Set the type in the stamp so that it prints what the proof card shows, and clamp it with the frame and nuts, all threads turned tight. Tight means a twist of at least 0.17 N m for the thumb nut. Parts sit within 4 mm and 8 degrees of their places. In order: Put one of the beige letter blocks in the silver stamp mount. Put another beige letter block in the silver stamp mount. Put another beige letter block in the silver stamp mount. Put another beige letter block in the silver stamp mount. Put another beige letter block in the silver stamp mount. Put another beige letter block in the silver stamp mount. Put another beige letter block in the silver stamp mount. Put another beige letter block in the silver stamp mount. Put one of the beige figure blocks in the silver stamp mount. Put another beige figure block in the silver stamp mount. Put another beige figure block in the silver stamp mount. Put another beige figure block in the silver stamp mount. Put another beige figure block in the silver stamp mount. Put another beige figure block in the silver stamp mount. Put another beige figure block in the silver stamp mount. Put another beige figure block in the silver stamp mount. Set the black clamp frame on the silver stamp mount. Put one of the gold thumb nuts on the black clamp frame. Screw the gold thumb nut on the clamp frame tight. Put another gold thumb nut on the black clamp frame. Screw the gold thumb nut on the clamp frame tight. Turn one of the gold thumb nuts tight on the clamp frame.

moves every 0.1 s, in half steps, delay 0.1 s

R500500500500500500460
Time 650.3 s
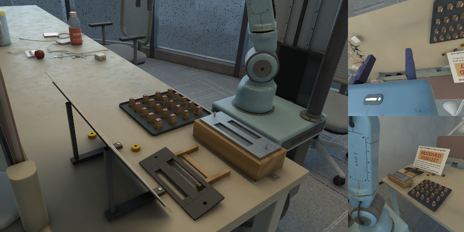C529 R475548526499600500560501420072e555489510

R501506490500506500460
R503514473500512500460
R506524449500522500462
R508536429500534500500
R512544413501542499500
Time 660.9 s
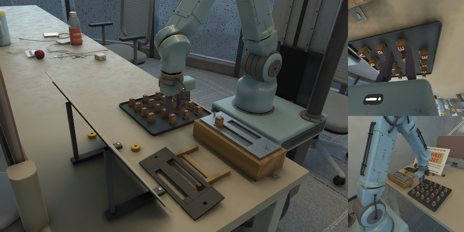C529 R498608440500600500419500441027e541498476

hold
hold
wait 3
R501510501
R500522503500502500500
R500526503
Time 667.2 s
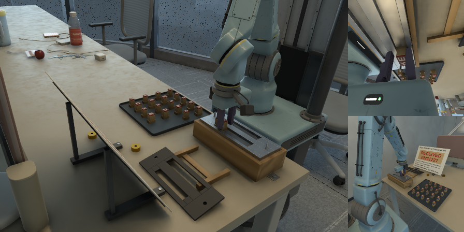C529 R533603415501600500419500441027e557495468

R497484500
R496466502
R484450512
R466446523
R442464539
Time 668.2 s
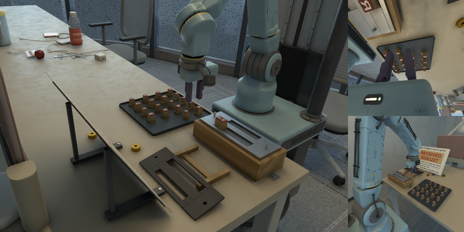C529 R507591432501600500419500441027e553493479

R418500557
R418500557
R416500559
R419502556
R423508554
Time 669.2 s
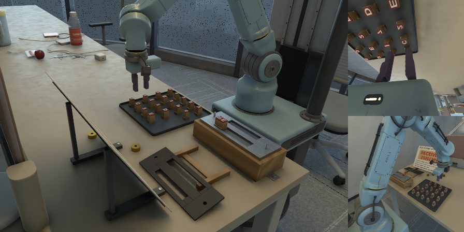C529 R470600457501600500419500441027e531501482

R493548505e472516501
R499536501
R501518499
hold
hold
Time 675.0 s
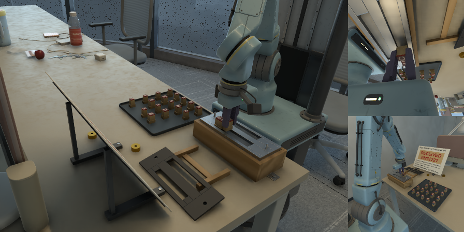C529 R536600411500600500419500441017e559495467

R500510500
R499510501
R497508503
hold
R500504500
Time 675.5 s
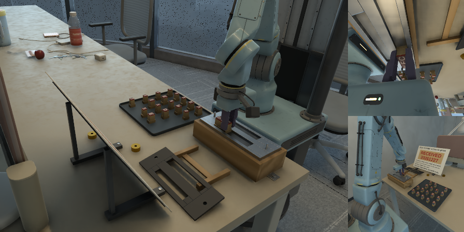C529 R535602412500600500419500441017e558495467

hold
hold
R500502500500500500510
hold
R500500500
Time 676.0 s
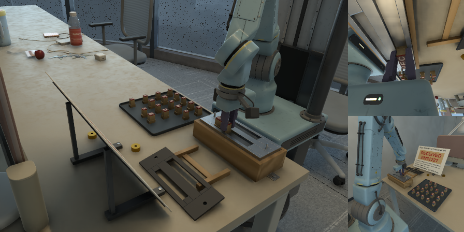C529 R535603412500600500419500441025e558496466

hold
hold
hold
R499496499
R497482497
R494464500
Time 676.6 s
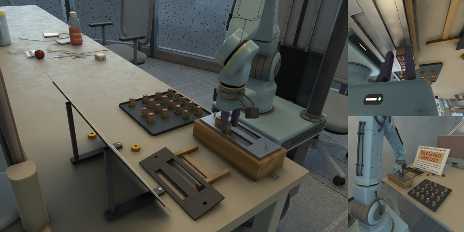C529 R535601411500600500419500441027e558495467

R478450512
R454448526
R429468538
R414490549
R407500551
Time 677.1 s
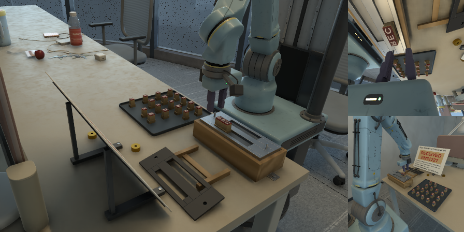C529 R521591419500600500419500441027e557493475

R405500554500500500500
R405502554
R409502552
R410506551
R413512548
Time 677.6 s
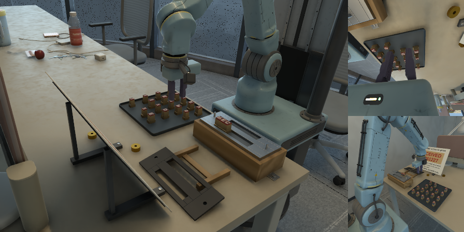C529 R495592434500600500419500441027e546495477

R431524537
R450536528
R468550520e459520498
R481556512
R492550506
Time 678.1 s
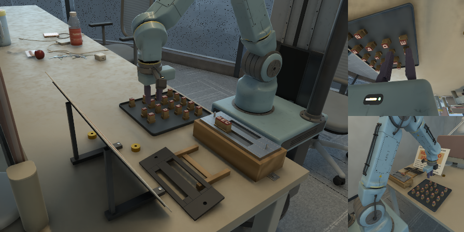C529 R482603441500600500419500441027e534501476

R497540500
R500520500
R500506500
hold
R500500500
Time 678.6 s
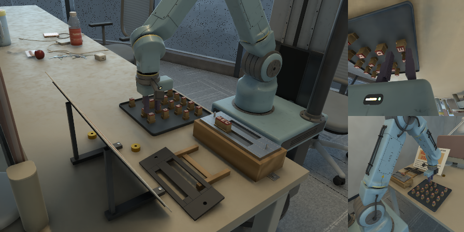C529 R482608441500600500419500441027e532503475

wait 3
R501510501
R501520501
R501526501
R501524501
R501518501
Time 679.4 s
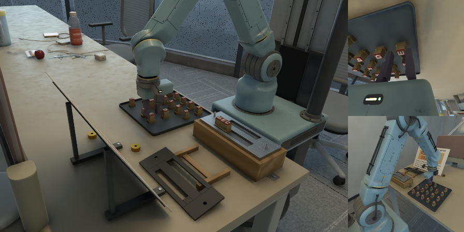C529 R482612441500600500419500441027e530505473

R503514500
hold
R500502500
hold
hold
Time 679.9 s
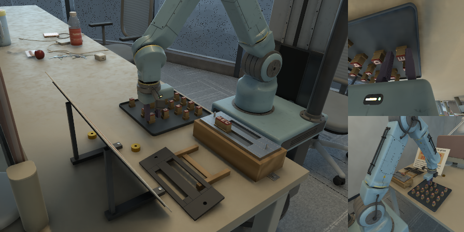C529 R482615441500600500419500441027e529505473

R500500500500500500482
hold
hold
hold
hold
hold
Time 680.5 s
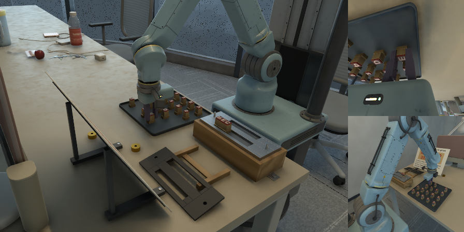C529 R482615441500600500419500441017e529505473

R500498500
R500482500
R500460500
R501430499
R507412495
R528410482
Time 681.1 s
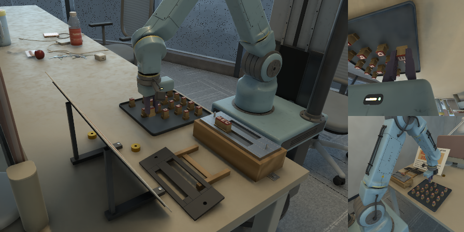C529 R483601441500600500419500441017e536500477

R552428467
R574458454
R588484445
R594498442
R594500442
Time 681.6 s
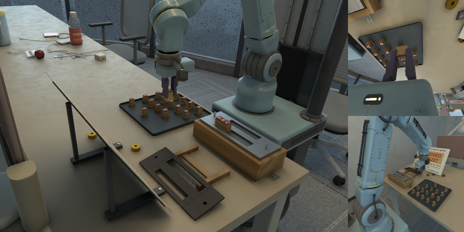C529 R501590430500600500419500441017e551494476

R592500444
R594500442
R594500442
R590500444e521500484
R576504453
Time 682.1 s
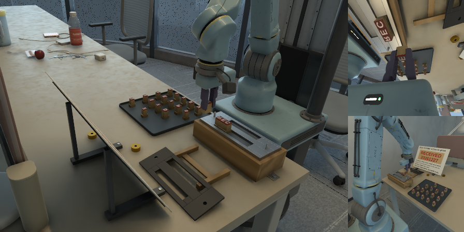C529 R527590414500600500419500441017e559493472

R559510465
R539522479
R519534491
R506536500
R500532503
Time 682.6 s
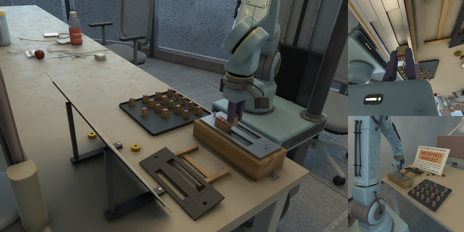C529 R538596408500600500419500441017e560495467

R497518503
R499506501
R500500500
hold
hold
hold
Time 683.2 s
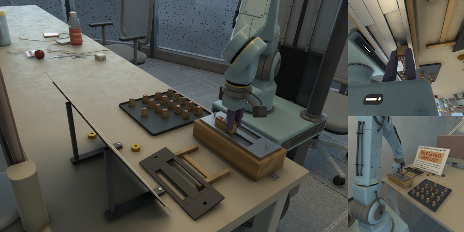C529 R538599408500600500419500441017e559495466

hold
R499502501
R499504501
R499508501
R500510500
R500510503
R499508504
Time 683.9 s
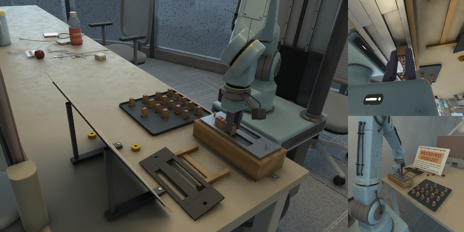C529 R538602408500600500419500441017e559496465

R497506503
hold
R500502500
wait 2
R500502500500500500510
hold
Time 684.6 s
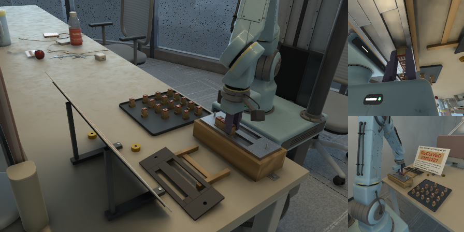C529 R538602409500600500419500441019e558496465

hold
hold
hold
R499500499
R499490499
R499474499
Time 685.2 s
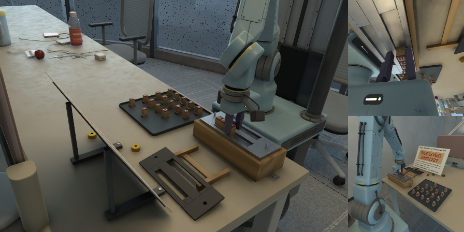C529 R538602409500600500419500441027e558496465

R490458507
R476446524
R455454543
R438478562
R428496572
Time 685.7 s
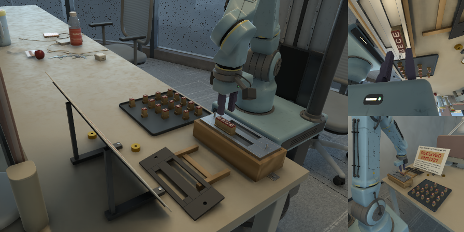C529 R528591417500600500419500441027e560492475

R428500572
R428500572
R427500574
R428500575
R428502572
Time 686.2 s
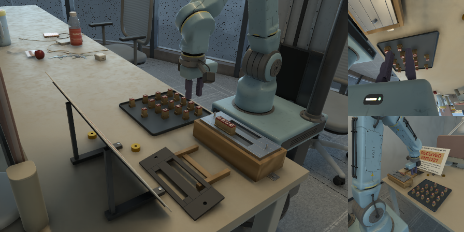C529 R508591438500600500419500441027e555491482

R427500574
R427500574
R428504572
R432510568
R443518556
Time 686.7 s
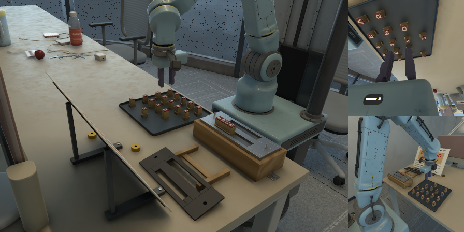C529 R488592457500600500419500441027e546493486

R457532544
R470546530e459518506
R482554519
R491552510
R496542504
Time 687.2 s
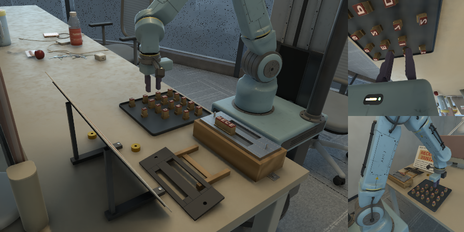C529 R480604465500600500419500441027e536498487

R499528501
R500512500
hold
hold
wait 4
R500510500
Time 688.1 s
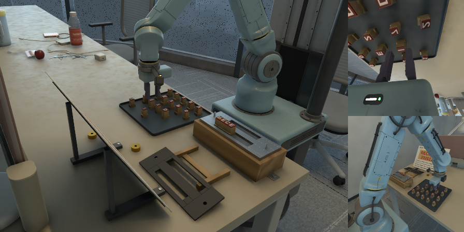C529 R480608465500600500419500441027e533499486

R501522501
R501526501
R501522501
R501520501
R501514501
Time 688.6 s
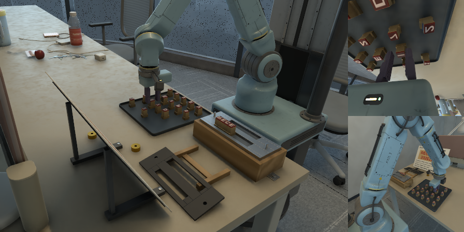C529 R480613465500600500419500441027e530501484

R501508501
hold
R500500500
hold
R500500500500500500482
R500500500
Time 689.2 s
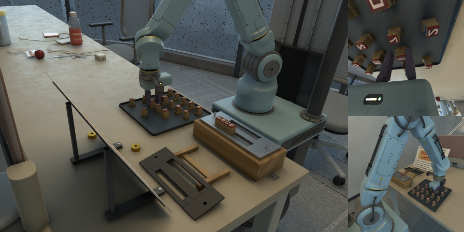C529 R481615466500600500419500441026e530502484

hold
hold
hold
hold
R500496500
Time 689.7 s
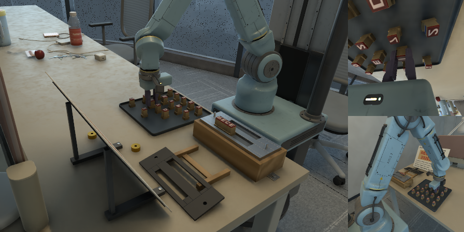C529 R481615466500600500419500441017e530502484

R500482500
R500462500
R500434500
R504414496
R520414478
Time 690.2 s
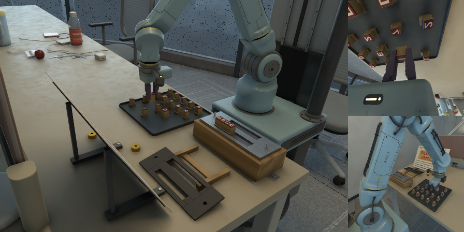C529 R481604466500600500419500441017e538496487

R539426457
R557454438
R569482428
R574498422
R576500423
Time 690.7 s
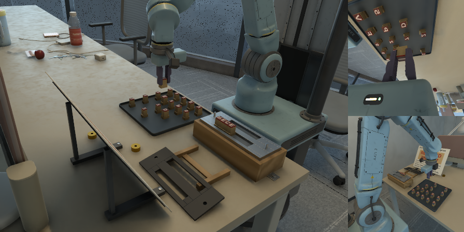C529 R495590451500600500419500441017e552492485

R574500422
R575500425
R573500423
R573500423
R574500422
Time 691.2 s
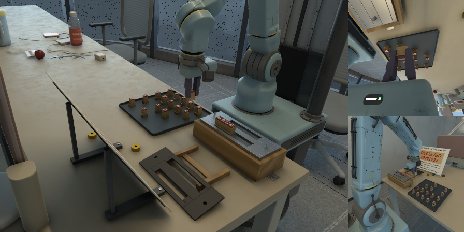C529 R516590430500600500419500441017e558491479

R573500423
R572500425
R570500426e506508467
R560504441
R543510456
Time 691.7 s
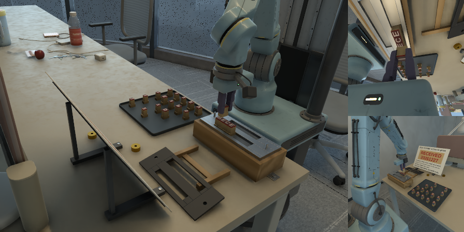C529 R536590409500600500419500441017e561493470

R527522473
R512534487
R501536499
R497530503
R499518504
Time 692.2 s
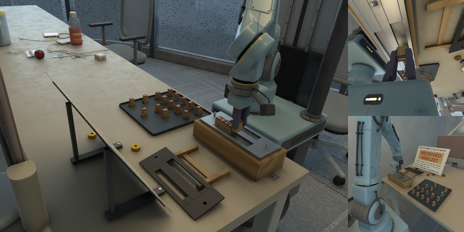C529 R541599405500600500419500441017e560496465

hold
hold
hold
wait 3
R500502500
R500504500503500500500
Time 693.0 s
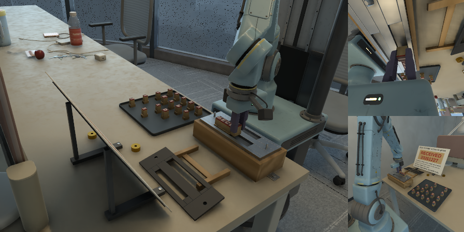C529 R540600405500600500419500441017e559496464

R500508500
R500510500
R499510501
R497508503
R497506503
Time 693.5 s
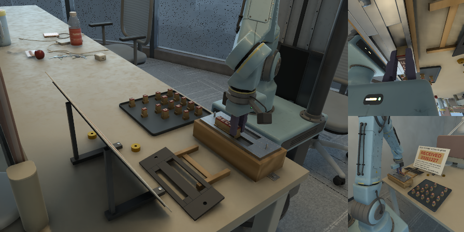C529 R540602405500600501419501441017e559497463

R499504501
hold
hold
R500500500500500500510
hold
hold
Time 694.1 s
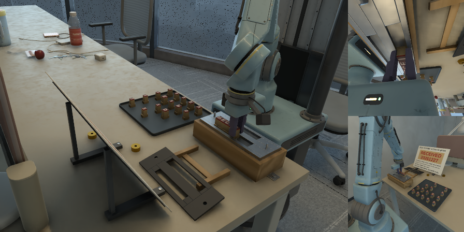C529 R540602405501600501419501441022e558497462

hold
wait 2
R499498499
R497484497
R496468502
R494452519
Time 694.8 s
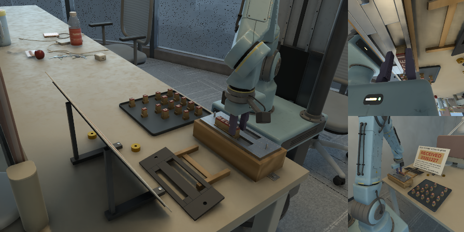C529 R540599405501600501419501441027e559496464

R486446539
R475464566
R467486584
R464498592
R464500595
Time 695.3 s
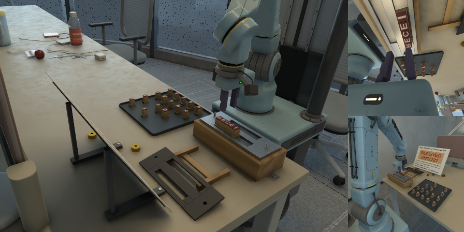C529 R532591424500600501419501441027e563490479

R464500595500498500500
R464502595
R466506588500500500500
R470514581
R477528563
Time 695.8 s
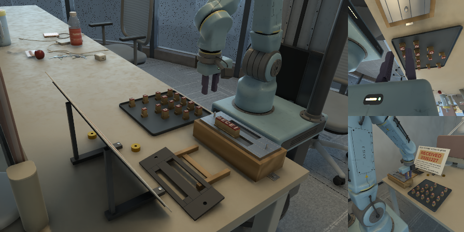C529 R523593448500600500420500440027e566487490

R484540545
R488550527500500500500
R494554519
R498546509
R500534503
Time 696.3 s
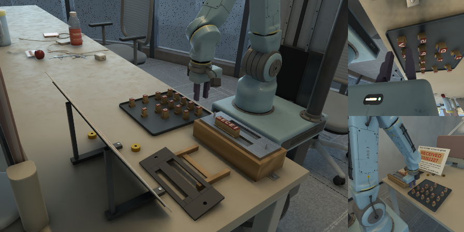C529 R520606456500600500420500440027e558490486

R501518501
R500506500
hold
hold
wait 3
R500510500
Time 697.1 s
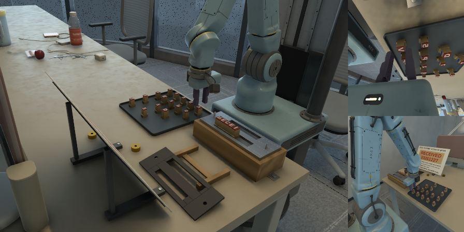C529 R520608456500600500420500440027e556490485

R501520501500502500500
R501526501
R501524501
R501518501
R503514503
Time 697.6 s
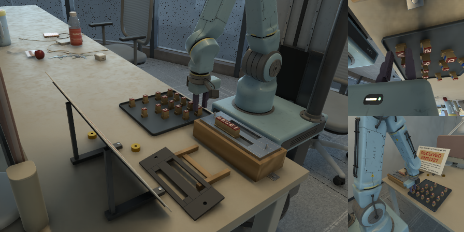C529 R520614456500600500419500441027e552492481

R501508501
hold
hold
R500500500500500500482
hold
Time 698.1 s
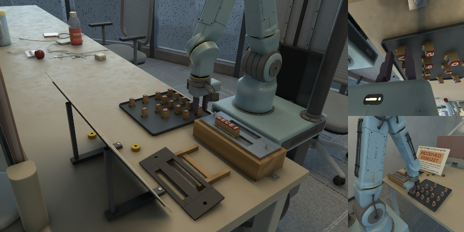C529 R520615457500600500419500441024e551493481

hold
hold
hold
hold
R500496500
